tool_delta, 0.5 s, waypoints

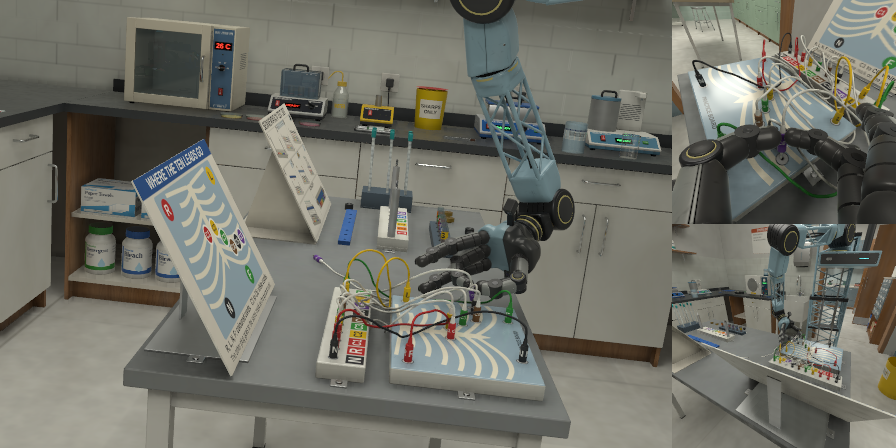R 278 432 1391, -59 40 -70, -77 -2 63, 3, tips 0 -15 158, 30 95 176, 0 11 161, -30 95 176. Camera 1298, 2 24 97, 100 -9 0

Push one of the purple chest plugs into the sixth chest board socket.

R491501505500500500497t500518488i500500500m500472479r500500500
